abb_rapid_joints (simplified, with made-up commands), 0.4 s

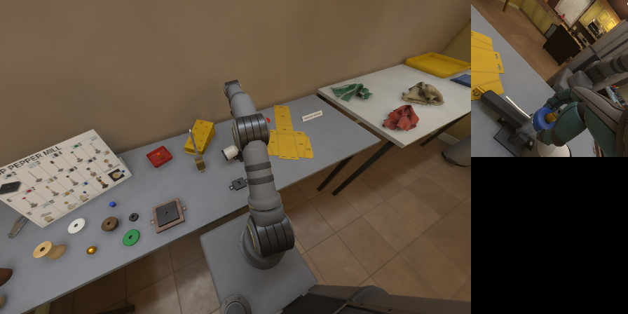R joints 11 44 -7 61 -5 111 164, 452 -142 121, 0 0 -100, -100 4 0, 33, tips 8 17 104, 21 61 105, 6 64 105. Torso joints 354. Base. Head -26 52. Camera 8 124 639, 56 -27 -79, -44 -90 0
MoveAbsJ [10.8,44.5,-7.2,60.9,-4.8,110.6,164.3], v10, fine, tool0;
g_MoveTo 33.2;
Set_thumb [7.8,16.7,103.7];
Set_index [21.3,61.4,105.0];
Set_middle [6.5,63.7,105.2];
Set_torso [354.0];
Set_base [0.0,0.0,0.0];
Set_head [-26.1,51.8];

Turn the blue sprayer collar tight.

MoveAbsJ [12.0,45.7,-8.1,58.8,0.4,112.4,171.3], v30, fine, tool0;
g_MoveTo 18.2;
Set_thumb [21.3,39.6,97.7];
Set_index [18.5,50.9,102.6];
Set_middle [4.4,49.6,101.1];
Set_head [-25.9,51.8];
